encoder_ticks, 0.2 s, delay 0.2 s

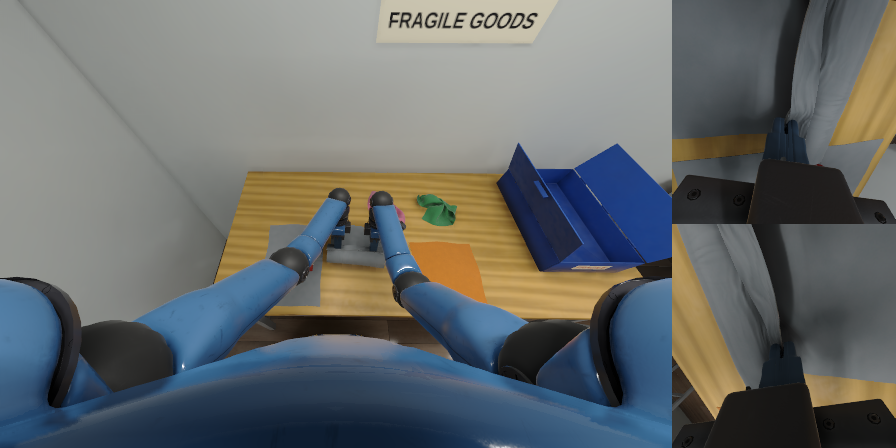R joints -7 23 66 3 -107 -78, 501 -152 45, -31 2 -95, 95 -7 -31, 2. L joints -24 36 45 6 -98 -69, 512 -8 49, -31 2 -95, -95 6 31, 2. Torso joints 755. Base. Head 0 58. Camera 99 0 866, 53 0 -85, 0 -100 0
1969,2310,2800,2085,833,1155,2,1769,2457,2562,2121,932,1262,2,755,0,0,2048,2047,2707

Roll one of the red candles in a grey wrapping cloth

1970,2315,2790,2084,839,1153,0,1769,2462,2545,2119,943,1260,0,755,0,0,2048,2047,2707
